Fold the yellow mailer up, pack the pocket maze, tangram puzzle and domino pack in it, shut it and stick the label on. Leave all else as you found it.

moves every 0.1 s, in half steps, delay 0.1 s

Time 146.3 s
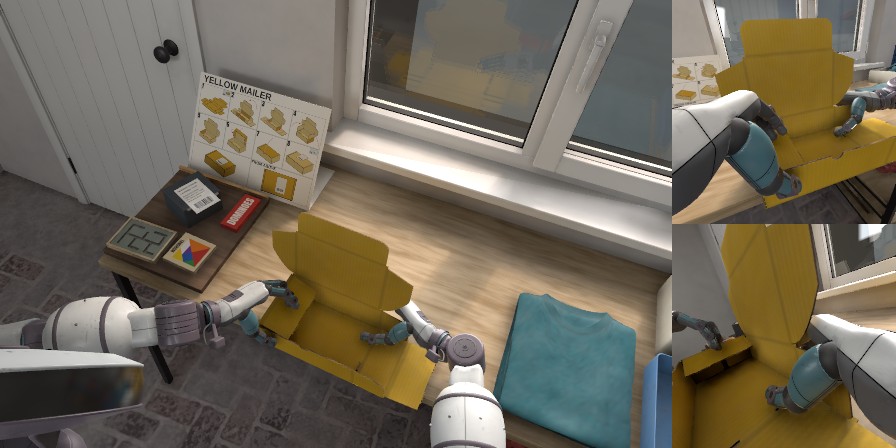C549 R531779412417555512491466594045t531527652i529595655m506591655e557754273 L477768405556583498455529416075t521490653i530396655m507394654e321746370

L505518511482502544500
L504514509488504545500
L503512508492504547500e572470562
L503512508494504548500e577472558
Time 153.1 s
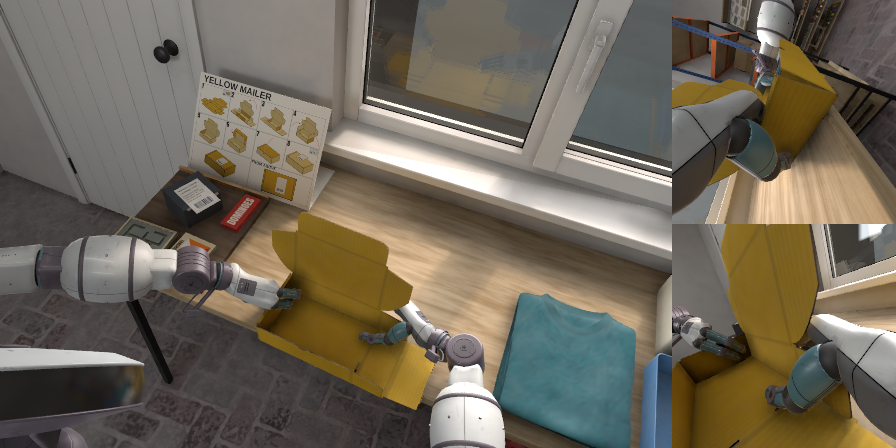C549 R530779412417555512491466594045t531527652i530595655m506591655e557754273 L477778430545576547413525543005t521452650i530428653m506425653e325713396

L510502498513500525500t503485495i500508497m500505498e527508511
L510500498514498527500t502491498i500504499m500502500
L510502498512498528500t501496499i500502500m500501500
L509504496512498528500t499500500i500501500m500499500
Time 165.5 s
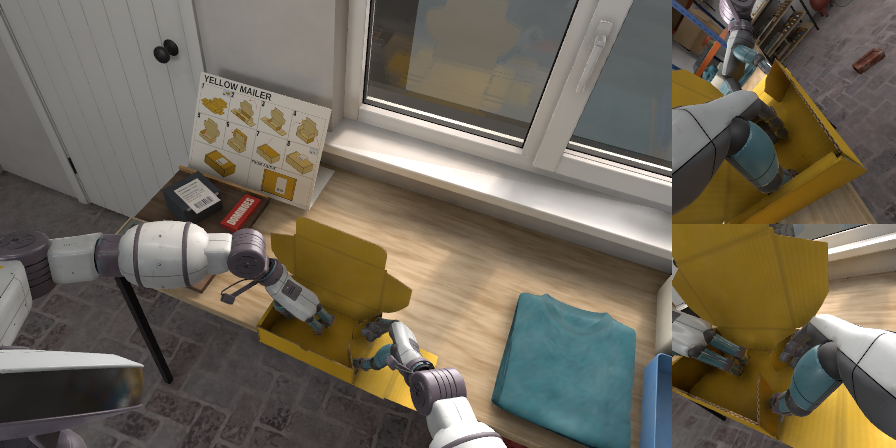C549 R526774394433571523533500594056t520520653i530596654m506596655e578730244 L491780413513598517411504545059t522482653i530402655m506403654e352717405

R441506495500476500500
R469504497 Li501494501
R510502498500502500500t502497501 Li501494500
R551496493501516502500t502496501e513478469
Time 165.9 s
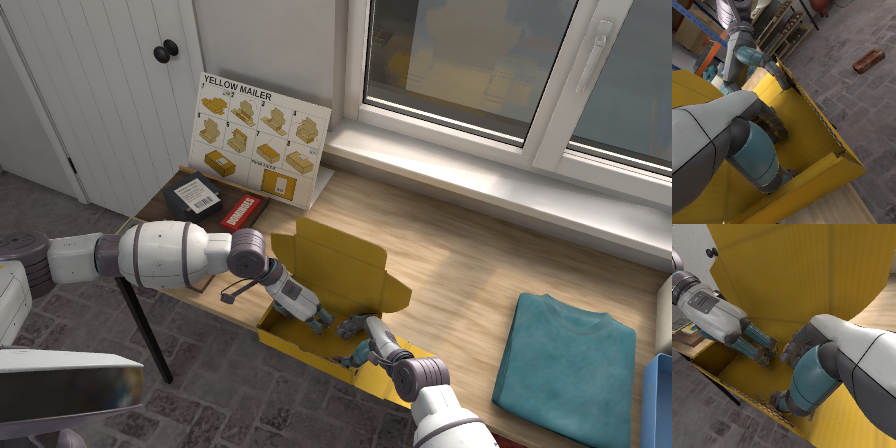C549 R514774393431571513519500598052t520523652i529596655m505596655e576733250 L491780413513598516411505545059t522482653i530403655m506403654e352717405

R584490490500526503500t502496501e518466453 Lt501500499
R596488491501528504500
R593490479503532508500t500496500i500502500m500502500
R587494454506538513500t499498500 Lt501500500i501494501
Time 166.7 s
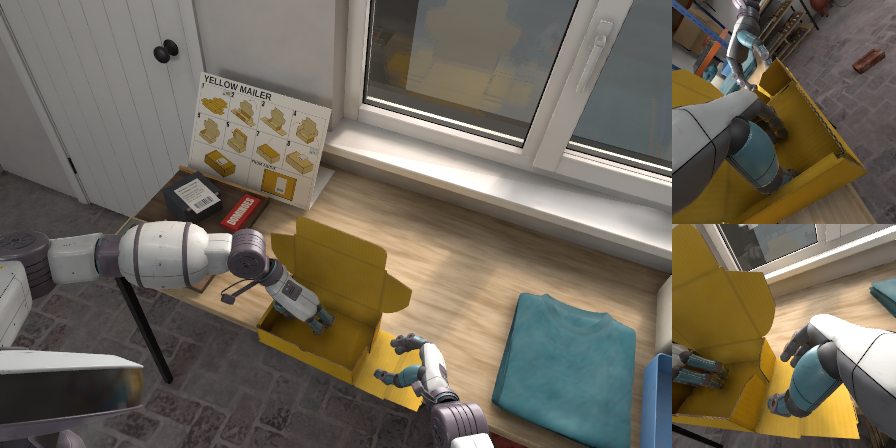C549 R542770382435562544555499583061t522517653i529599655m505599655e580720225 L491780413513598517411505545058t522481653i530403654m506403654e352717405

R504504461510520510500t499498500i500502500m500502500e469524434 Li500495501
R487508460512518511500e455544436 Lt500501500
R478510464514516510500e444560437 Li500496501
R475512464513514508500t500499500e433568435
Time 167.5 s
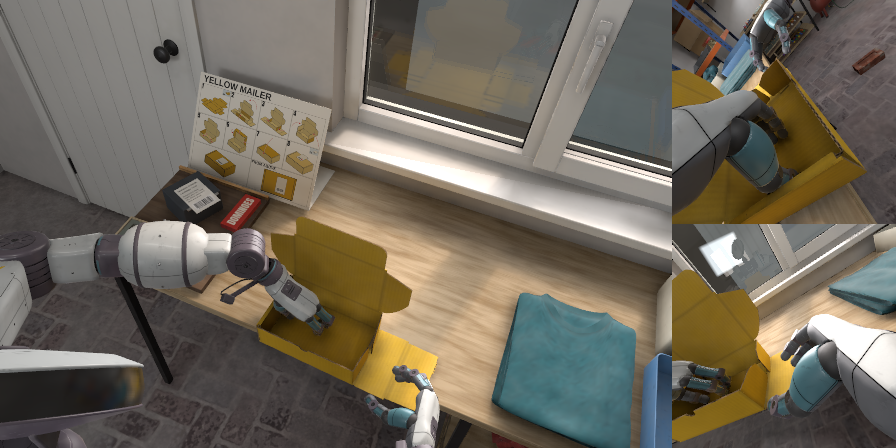C549 R537771366442543569575494566067t521515653i529602655m505602655e558738198 L491780413514598516411505545057t521481653i530403655m506403654e352717405

R455518446521522512500t500498500i500502500m500502500e332588427 Li501496500
R456518450521522512500e318580439
R457522452521520512500e309572450
R462544466525516514500
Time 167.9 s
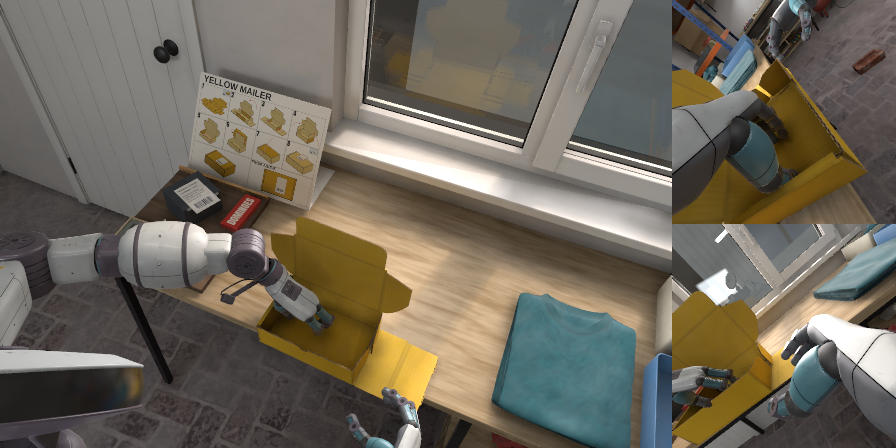C549 R528774355451528582584492553071t521513653i529604655m505604655e525755183 L491780413513598516411505545057t521481653i530403655m506403654e352717405

R471576483531512517500
R480598507537508518500
R489602522535506519500e388568574
R503572542525504514500e441556580
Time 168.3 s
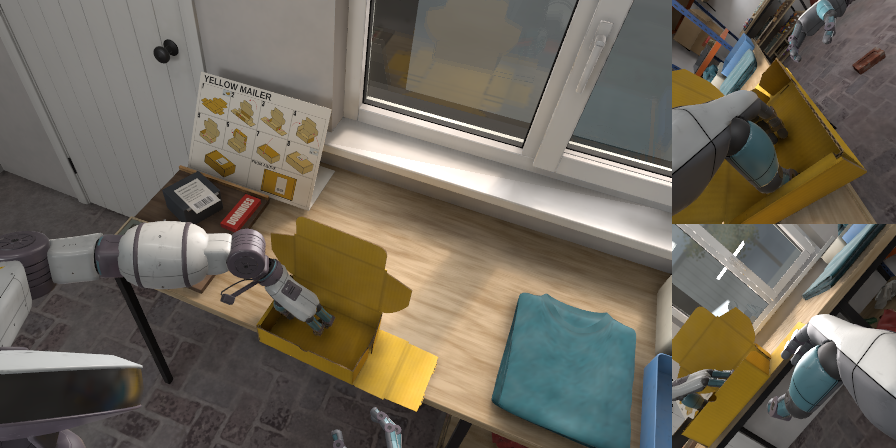C549 R522785351457505590590491543071t521512654i529604655m505604655e491769184 L491780413513598516411505545057t521481653i530403655m506403654e352717405

R517532559
R521504551 Li501497500
R513500525500500500500 Li501497501
Lt500501500i501498501
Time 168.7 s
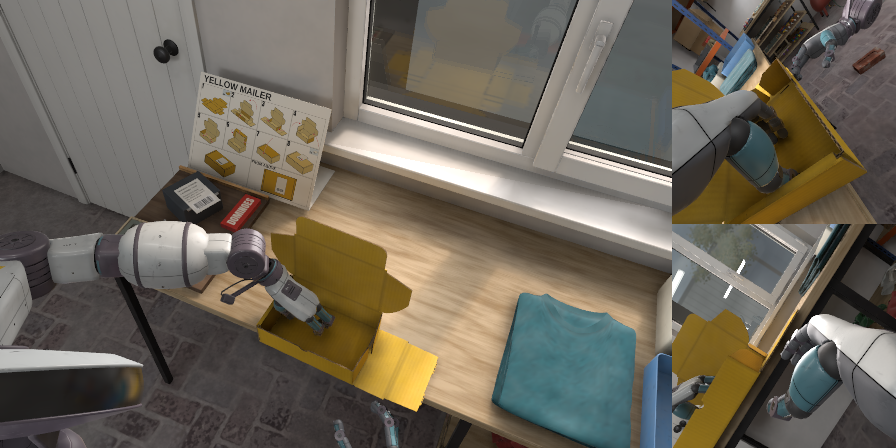C549 R525794360458491591591491541072t521512653i529604655m505604655e485778198 L491780413513598516411505545057t521481653i530403654m506403654e352717405

hold
hold
R506498515
R510494535
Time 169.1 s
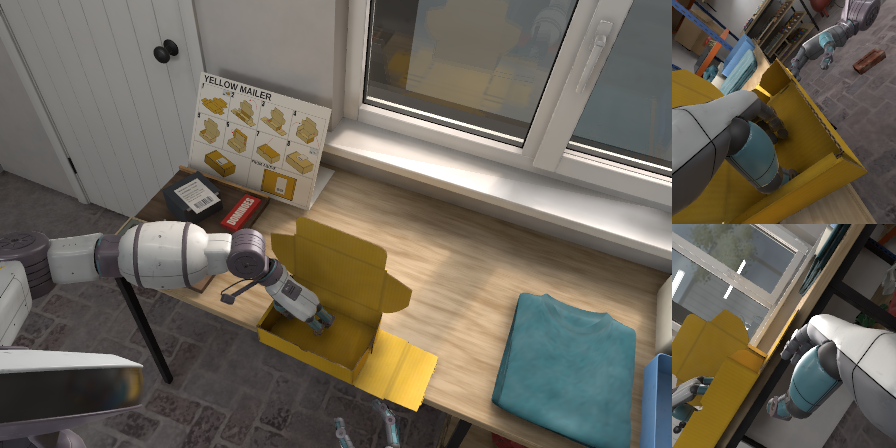C549 R525793361459491591591491541072t521512653i529604655m505604655e485778198 L491780413514598516411505545058t521481653i530403655m506403654e352717405

R511476536497496500500 Lt500501501
R508458519496492498500
R506442508494488487500
R501440512488484476500 L498524501
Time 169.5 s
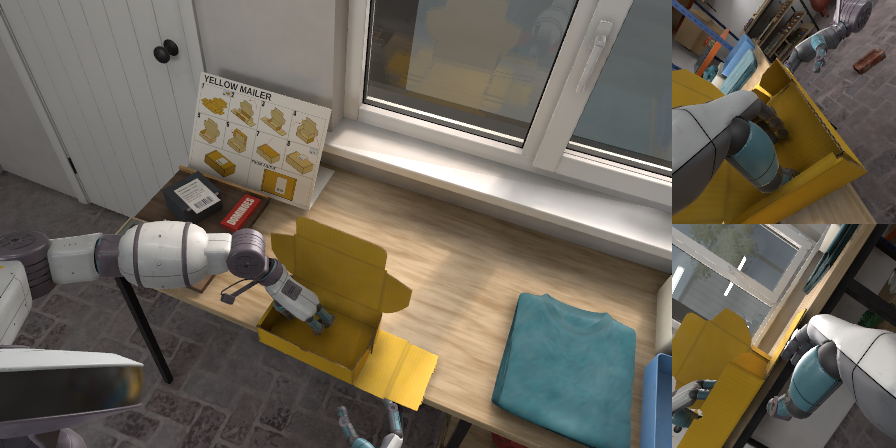C549 R527788366456492590590491543071t521512653i529604655m505604655e492778201 L491780413513598516411505545057t521480654i530403655m506403654e352717405

R498442521486484466500i501500500
R493450529487488460500 Lt500501500
R492454535487492458500i502501500
R492454535486496456500 Li501497500
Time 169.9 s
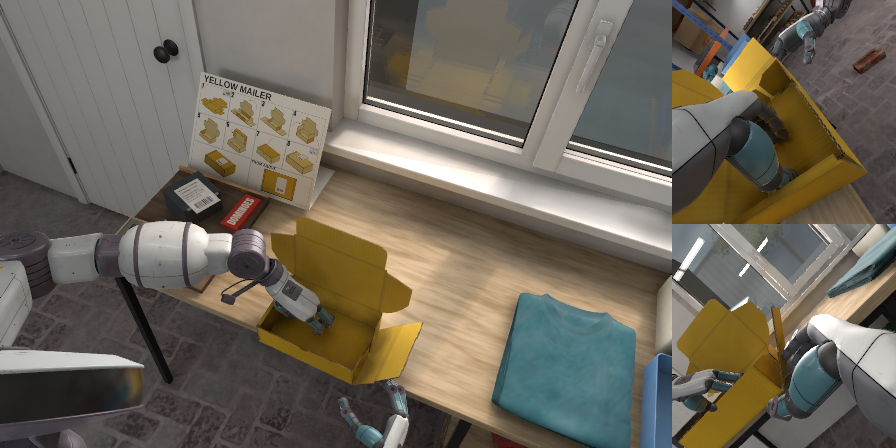C549 R526778369448510585582477553071t521512653i529603655m505604655e512771198 L491780413513598517411504545057t521481654i530404655m506403654e352717405

R497456531486500456500
R498458526486502456500 Lt500501499
R497456519491502455500
R491458516493500456500e556474514
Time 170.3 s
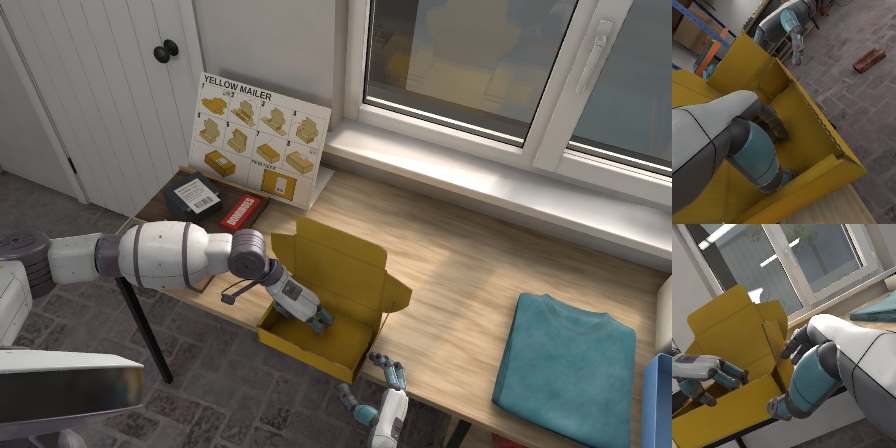C549 R525770374455534583572459556072t521512653i530604655m505604655e527767202 L491780413513598517411504545058t521481653i530403654m506403654e352717405

R481462518496494456500e567468522
R472468527496488459500
R462482534490480468500
R456496538480476478500i500499499e628420572 Lt500500501
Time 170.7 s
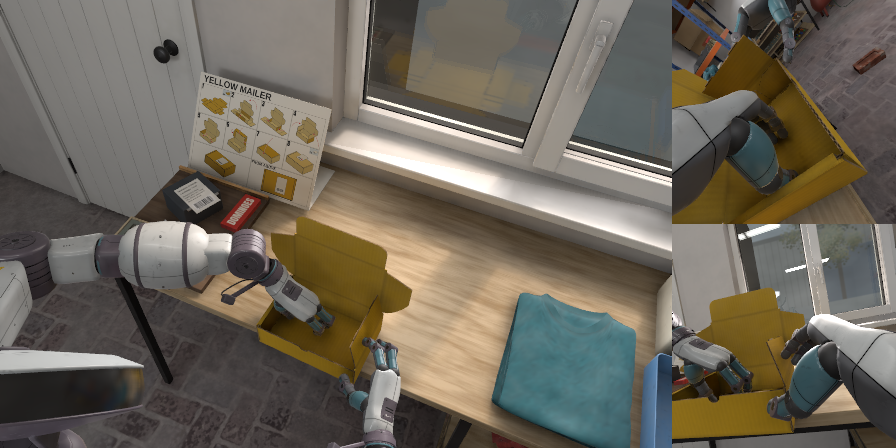C549 R522762378466550580555441560072t521512653i530605655m505604655e540760206 L491780413513598516411505545058t521482653i530403654m506403654e352717405

R462508536469480487500e622414583
R473516531461488493500e598426585 Lt501499501
R484520526455494495500m501499500e572446582
R490522521452496497500i500500501m501498500
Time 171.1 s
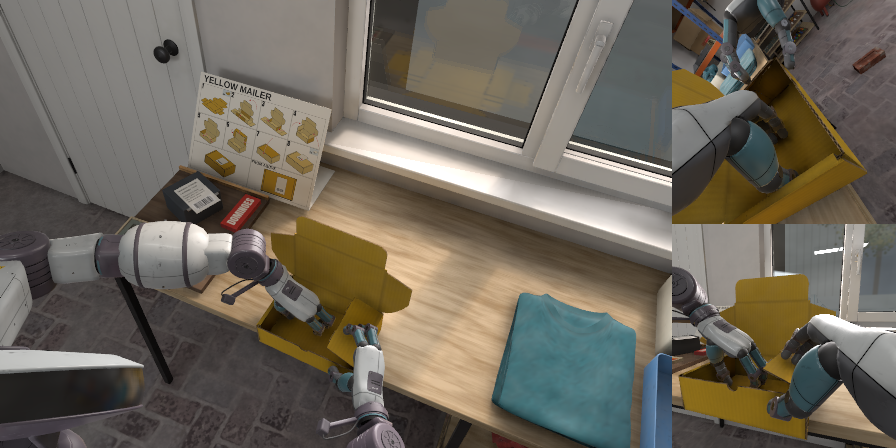C549 R514763384464567565540449576072t521512653i530603654m505605654e562746221 L491780413513598517411504545058t521481653i530403654m506403654e352717405

R497520519452498497500
R503518515452498497500 Li500499501
R506516513454498493500
R505516511455496488500m499498500
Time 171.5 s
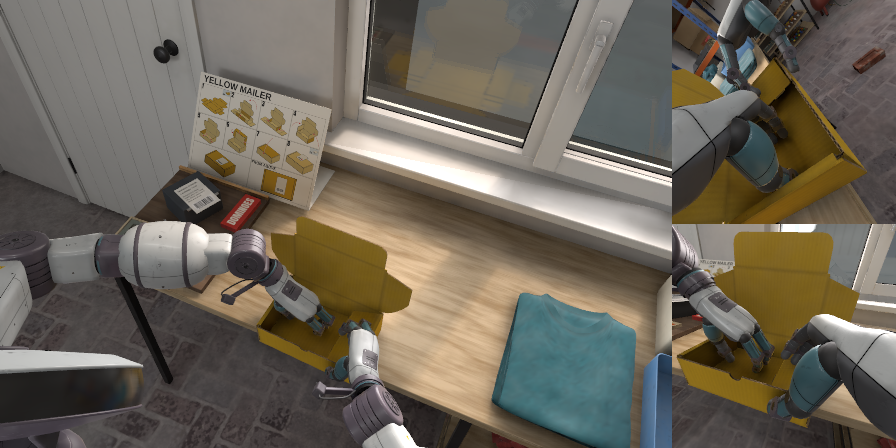C549 R513768386465585539539475589072t521512653i530604655m507605654e572737238 L491780413513598517411504545057t521481653i530403654m506403654e352717405

R504514509457494481500
R503512508460494477500 Lt501500500i501499501
R503512508462496473500
R503512508465496471500
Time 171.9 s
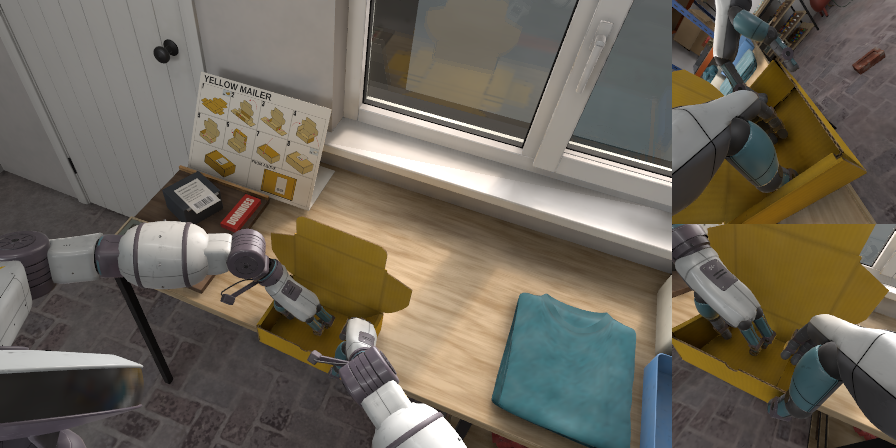C549 R514770386475596512534498594071t521512653i530603655m506604654e575734255 L491780413513598517411505545057t521481654i529403655m506403654e352717405

R502508506473496475500m498499501
R503506505485498486500
Li501499500
Rm499500500
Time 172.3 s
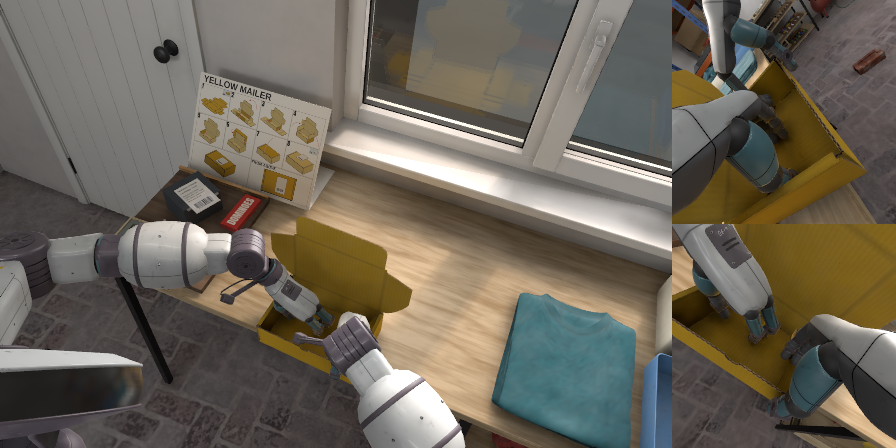C549 R515772386490599493533510594071t521512653i530603655m505603655e574734269 L491780413514598516411505545057t521481653i530403655m506403654e352717405

hold
Lt501500500
Rt500499500i500501500m500501500
R503504498497494492500t500496500i500505500m500506500
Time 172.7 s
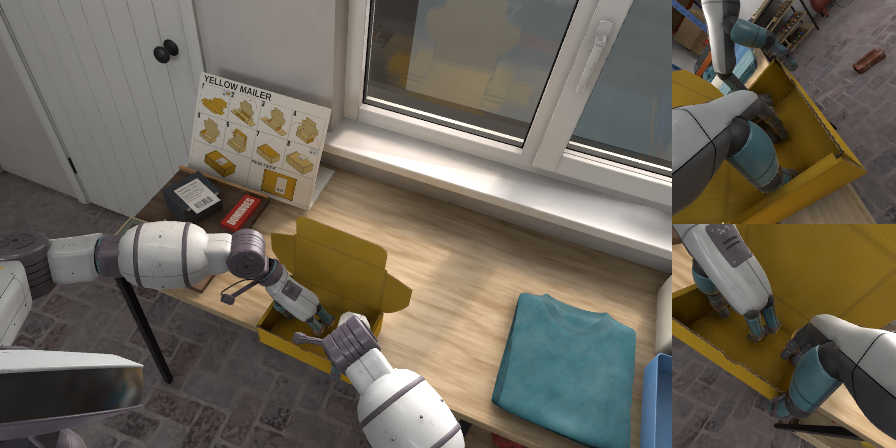C549 R515772386490599493533510594071t521512653i530604655m505603655e574734269 L491780413513598516411505545057t521481653i530403655m506403654e352717405

R505508489496482481500t500499500i500501500m500503500
R508510487497472475500t500497500i500503500m500506499 Lt502500500i502499500
R512510486498466477500t500499500i500501500e517474493
R520510491499460484500t500495500i500505500m499507499e523466481
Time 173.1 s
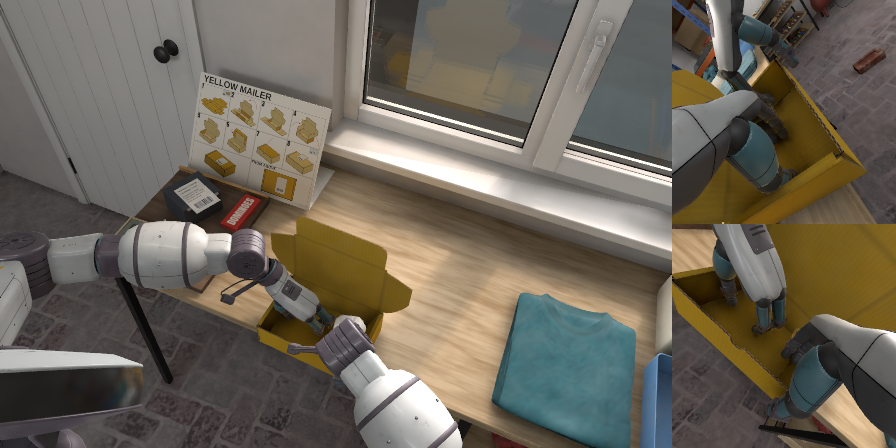C549 R516773384504599491520508598077t521509654i530607655m506608654e575732270 L491780413513598516411505545057t521481653i530403655m506403654e352717405

R525508494499452491500t500498500i500501500m499505500
R530508501501448494500t500496500i500504500m498507500 Li501500500
R531510505501448494500t500498500i500501500m498503501
R530508511503448493500 Lt501500500
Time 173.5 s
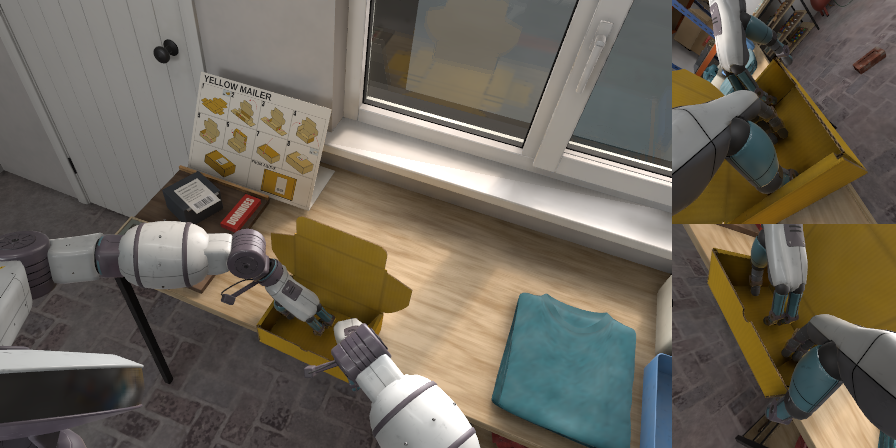C549 R521774382515599495486507599086t521506654i530610655m506615654e579725265 L491780413513598517411505545058t522481653i530403654m506403654e352717405

R529508517503448493500i500501500m499502501
R527508518503452493500m500501500 Li500500501
R523506518505458494500t501505500i500497500m501497500
R519506516505466494500
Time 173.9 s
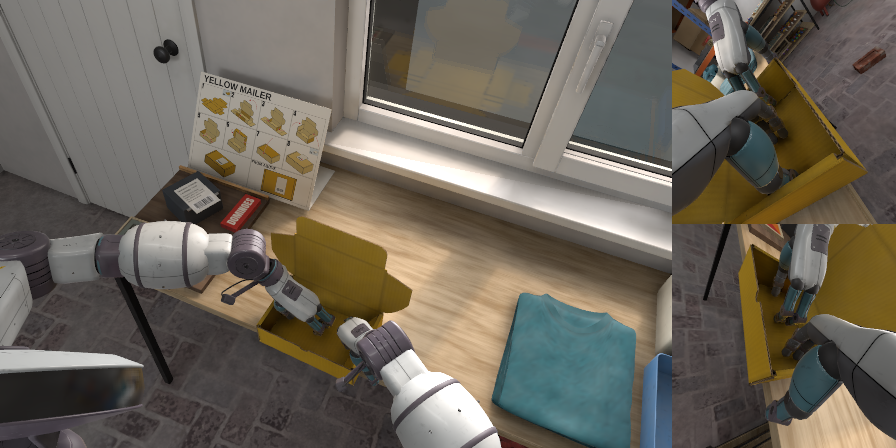C549 R526775385521598503453507588089t521505654i530611655m505618654e582719263 L491780413513598517411505545058t521481653i530403654m506403654e352717405

R516506516507474493500
R511506516507480493500t500504500i500497500m500496500
R509506516508482494500i500497500 Lt501499500
R509506516508482494500t500503500i500497500m499496500e504490502
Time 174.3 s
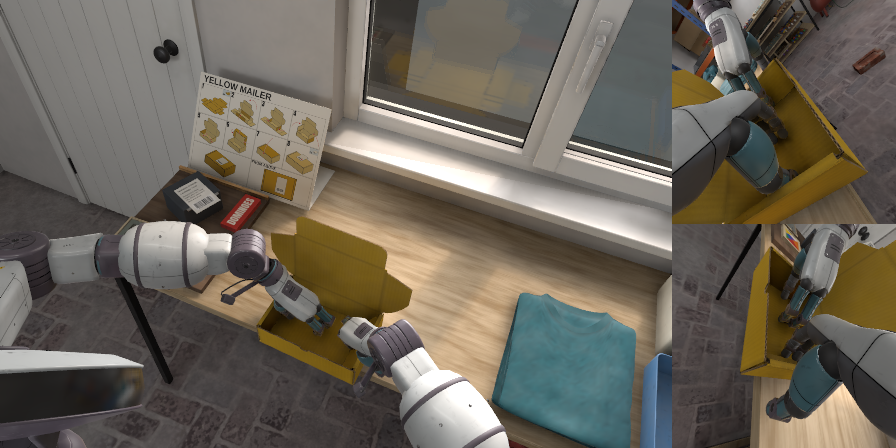C549 R529775389525596513438506578079t522511654i530607655m506613654e583717263 L491780413514598516411505545058t521481653i530403654m506403654e352717405

R509506516508482494500t500503500i499496500m499496500
R510506518507482493500t500503500
R508506519507480493500t500504500i500496500m500497500
R507506517508482494500t500504500i500496500m500497500 Lt501499501
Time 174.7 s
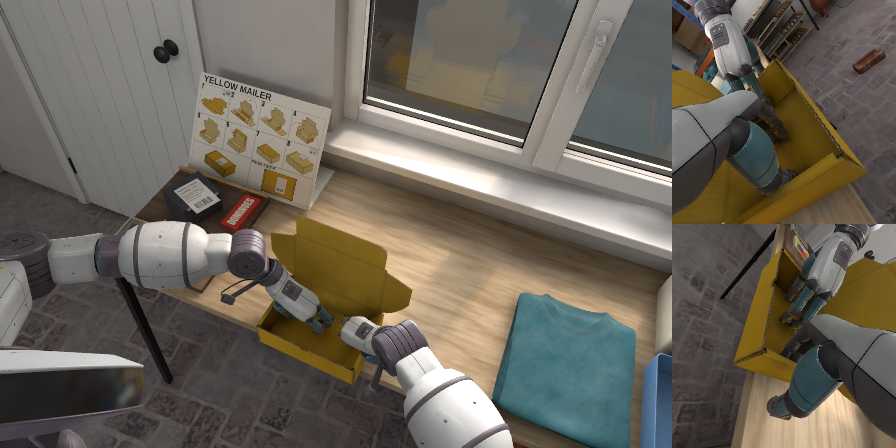C549 R530776392527594521428505569072t522514654i530604655m505609654e584716263 L491780413514598516411505545058t521481653i530403654m506403654e352717405

R505506514509484496500i500496500m500497500 Li501500501
R506506513512486496500t500503500i500496500m500497500
R506506513513488498500t500503500i500495500m500497500
R505506514512488499500t500503500m500497500 Lt502499500
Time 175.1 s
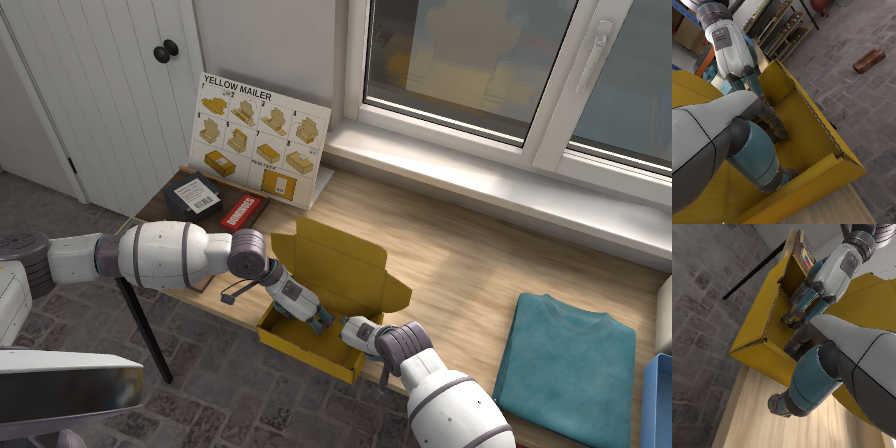C549 R531776395527591532421502561065t522518654i530601655m506606654e584716263 L491780413513598517411505545057t521481654i530403655m506403654e352717405

R505506514510488498500t500503500i500495500m500497500
R505506514512488496500t500504500m500497500
R504506512512486496500t500504499i499495499m500496499
R505506511512486499500t500504499i499495499
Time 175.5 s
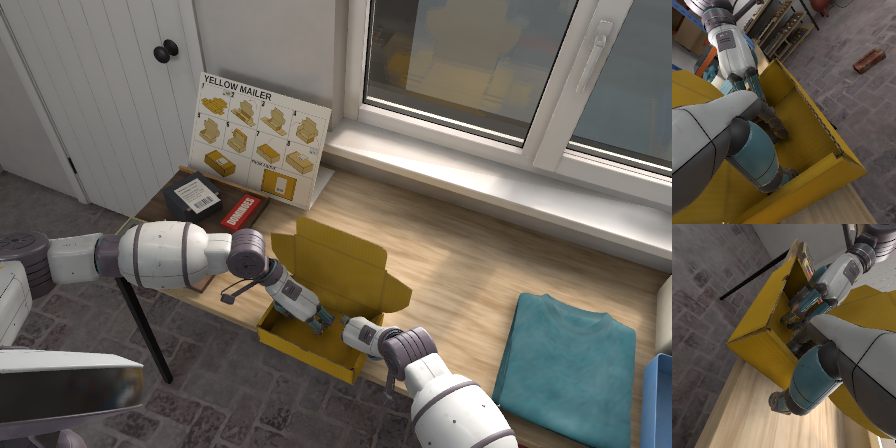C549 R532777397526587542416499554058t522522654i530597655m506602654e584716261 L491780413514598516411505545057t521481654i530403655m506403654e352717405

R505506511512488499500t500503499i500495499m500496500 Li501500500
R508508514514490492500t500502500i500496500
R511510519514490485500t500502500i500496500
R510510518511494488500t500503500i500496500m500498500 Li501500500
